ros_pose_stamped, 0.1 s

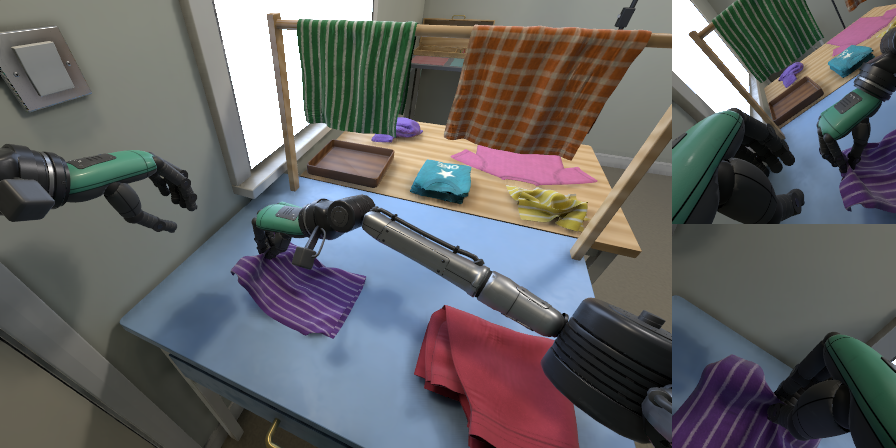R 551 194 869, 11 39 -92, 31 86 40, 0, tips 14 37 125, 17 51 126, 3 48 126, -13 47 121, -27 49 109. L 472 276 1018, 28 -22 -93, -87 36 -34, 24, tips 15 -27 124, 21 -66 125, 4 -67 125, -12 -67 121, -27 -69 109. Base. Head 6 32. Camera 155 9 1282, 76 8 -64, 10 -100 -1
right_pose: {position: {x: 0.5508, y: 0.1940, z: 0.8685}, orientation: {x: 0.167, y: 0.964, z: 0.204, w: 0.022}}
right_gripper: {position: 0.0000}
right_thumb: {thumb_x: 0.0143, thumb_y: 0.0367, thumb_z: 0.1253}
right_index: {index_x: 0.0168, index_y: 0.0515, index_z: 0.1255}
right_middle: {middle_x: 0.0032, middle_y: 0.0481, middle_z: 0.1261}
right_ring: {ring_x: -0.0125, ring_y: 0.0466, ring_z: 0.1212}
right_little: {little_x: -0.0273, little_y: 0.0488, little_z: 0.1095}
left_pose: {position: {x: 0.4721, y: 0.2761, z: 1.0180}, orientation: {x: -0.540, y: 0.822, z: -0.171, w: 0.059}}
left_gripper: {position: 0.0244}
left_thumb: {thumb_x: 0.0151, thumb_y: -0.0270, thumb_z: 0.1241}
left_index: {index_x: 0.0210, index_y: -0.0661, index_z: 0.1252}
left_middle: {middle_x: 0.0038, middle_y: -0.0668, middle_z: 0.1248}
left_ring: {ring_x: -0.0122, ring_y: -0.0669, ring_z: 0.1214}
left_little: {little_x: -0.0275, little_y: -0.0686, little_z: 0.1094}
base: {forward: 0.0000, left: 0.0000, turn_left: 0.000}
head: {pan: 0.100, tilt: 0.551}

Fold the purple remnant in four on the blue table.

right_pose: {position: {x: 0.5488, y: 0.1893, z: 0.8836}, orientation: {x: 0.164, y: 0.964, z: 0.208, w: 0.021}}
right_thumb: {thumb_x: 0.0181, thumb_y: 0.0660, thumb_z: 0.1124}
right_index: {index_x: 0.0199, index_y: 0.0353, index_z: 0.1192}
right_middle: {middle_x: 0.0047, middle_y: 0.0396, middle_z: 0.1215}
right_ring: {ring_x: -0.0125, ring_y: 0.0465, ring_z: 0.1211}
left_pose: {position: {x: 0.4720, y: 0.2760, z: 1.0180}, orientation: {x: -0.540, y: 0.822, z: -0.171, w: 0.059}}
left_gripper: {position: 0.0248}
left_thumb: {thumb_x: 0.0149, thumb_y: -0.0267, thumb_z: 0.1242}
left_index: {index_x: 0.0210, index_y: -0.0669, index_z: 0.1252}
left_middle: {middle_x: 0.0038, middle_y: -0.0672, middle_z: 0.1247}
left_ring: {ring_x: -0.0122, ring_y: -0.0670, ring_z: 0.1214}
left_little: {little_x: -0.0274, little_y: -0.0684, little_z: 0.1094}
head: {pan: 0.098, tilt: 0.551}
